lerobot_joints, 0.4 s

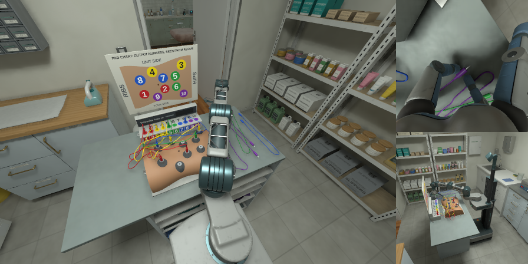R joints 7 23 69 30 1 81 60, 697 -296 898, 0 0 -100, -1 -100 0, 18, tips 0 -19 157, 124 0 138, 0 18 158, -124 0 138. Torso joints 595. Base. Camera 14 132 1569, 65 -27 -71, -38 -93 0
{"j1.pos": 7.1, "j2.pos": 22.9, "j3.pos": 68.9, "j4.pos": 29.9, "j5.pos": 0.6, "j6.pos": 81.0, "j7.pos": 59.6, "grip.pos": 11, "thumb_x.pos": 0.0, "thumb_y.pos": -18.6, "thumb_z.pos": 157.4, "index_x.pos": 123.8, "index_y.pos": 0.0, "index_z.pos": 138.3, "middle_x.pos": 0.0, "middle_y.pos": 18.3, "middle_z.pos": 157.6, "ring_x.pos": -124.1, "ring_y.pos": 0.0, "ring_z.pos": 137.9, "t1.pos": 594.5, "forward.pos": 0.0, "left.pos": 0.0, "turn_left.pos": 0.0}

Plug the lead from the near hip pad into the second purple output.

{"j1.pos": 7.0, "j2.pos": 23.0, "j3.pos": 69.0, "j4.pos": 30.0, "j5.pos": 0.5, "j6.pos": 80.8, "j7.pos": 59.8, "grip.pos": 5, "thumb_x.pos": 0.0, "thumb_y.pos": -13.6, "thumb_z.pos": 157.4, "index_x.pos": 123.5, "index_y.pos": 0.0, "index_z.pos": 138.2, "middle_x.pos": 0.0, "middle_y.pos": 13.5, "middle_z.pos": 157.4, "ring_x.pos": -123.6, "ring_y.pos": 0.0, "ring_z.pos": 138.2, "t1.pos": 594.2, "forward.pos": 0.0, "left.pos": 0.0, "turn_left.pos": 0.0}
